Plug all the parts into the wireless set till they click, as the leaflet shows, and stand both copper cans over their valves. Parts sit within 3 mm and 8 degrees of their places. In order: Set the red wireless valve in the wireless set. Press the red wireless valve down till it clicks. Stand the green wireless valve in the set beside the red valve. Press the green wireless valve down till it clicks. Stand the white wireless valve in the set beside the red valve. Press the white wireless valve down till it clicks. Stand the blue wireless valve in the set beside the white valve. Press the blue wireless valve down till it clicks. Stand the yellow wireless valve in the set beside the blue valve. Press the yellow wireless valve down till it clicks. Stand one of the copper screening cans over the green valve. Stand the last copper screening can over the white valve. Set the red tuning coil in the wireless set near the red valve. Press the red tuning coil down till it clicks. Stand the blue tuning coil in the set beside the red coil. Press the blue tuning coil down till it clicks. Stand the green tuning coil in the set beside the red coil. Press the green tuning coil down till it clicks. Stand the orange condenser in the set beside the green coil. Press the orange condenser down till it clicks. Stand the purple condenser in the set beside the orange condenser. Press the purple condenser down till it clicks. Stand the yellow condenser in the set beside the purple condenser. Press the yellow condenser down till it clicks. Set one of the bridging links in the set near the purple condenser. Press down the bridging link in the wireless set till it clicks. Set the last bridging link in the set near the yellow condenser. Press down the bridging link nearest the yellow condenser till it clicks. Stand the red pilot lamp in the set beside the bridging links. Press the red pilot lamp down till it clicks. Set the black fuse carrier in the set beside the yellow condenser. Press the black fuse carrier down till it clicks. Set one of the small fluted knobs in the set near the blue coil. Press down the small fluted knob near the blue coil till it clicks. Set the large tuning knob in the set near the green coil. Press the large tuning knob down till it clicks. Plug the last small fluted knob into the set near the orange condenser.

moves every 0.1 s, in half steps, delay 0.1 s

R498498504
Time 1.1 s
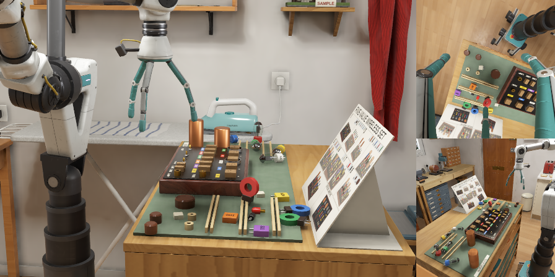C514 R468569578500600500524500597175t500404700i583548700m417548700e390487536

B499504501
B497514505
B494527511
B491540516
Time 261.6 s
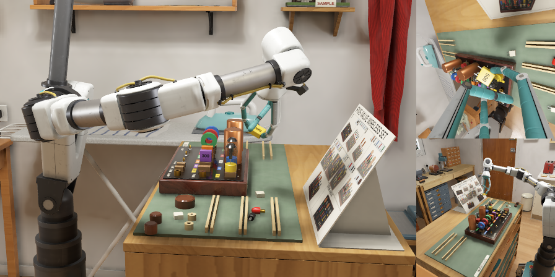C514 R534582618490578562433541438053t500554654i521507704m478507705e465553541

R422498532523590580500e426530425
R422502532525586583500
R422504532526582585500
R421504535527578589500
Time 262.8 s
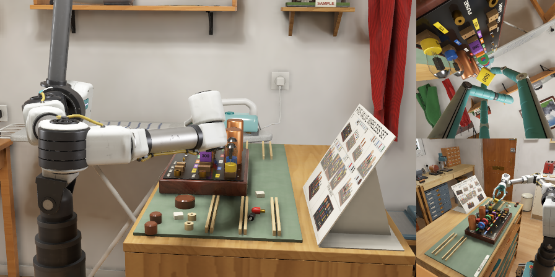C514 R499587635502534594454417531053t500554654i521507704m478507705e428568513

R490600503529530585500
R496594501521520564500
R498576501512512538500
R498548504
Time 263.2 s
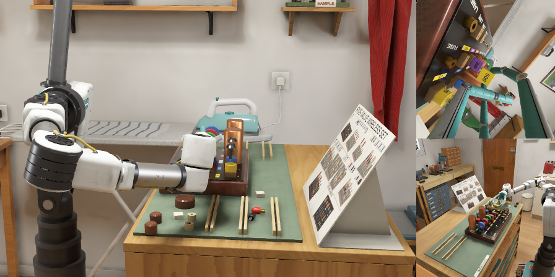C514 R498602635505521598499402521053t500554654i521507704m478507705e423577511

hold
hold
hold
hold
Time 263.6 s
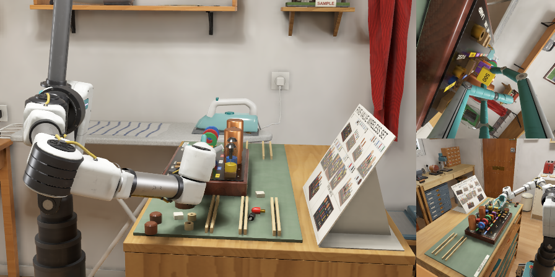C514 R498606636505519598504402519053t500554654i521507704m478507705e423579511

hold
R497498500499502498500
R496502498500506497500
R496504498500508497500
R497506500500506497500
R497506502
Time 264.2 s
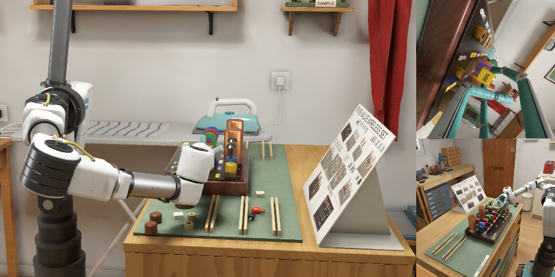C514 R498607635508519598503402519053t500554654i521507704m478507705e421579511

R497506502
R497506502
R498506501
R498506501
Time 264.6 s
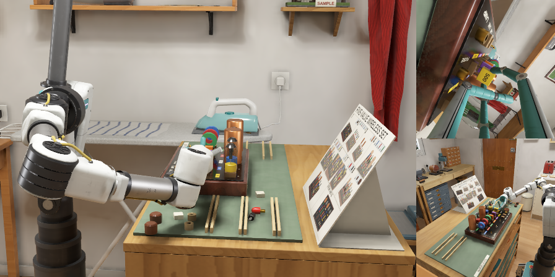C514 R498608635509519598503402519053t500554654i521507704m478507705e420580511

R500506503
R498506504
R498506504e503496500
R497506502
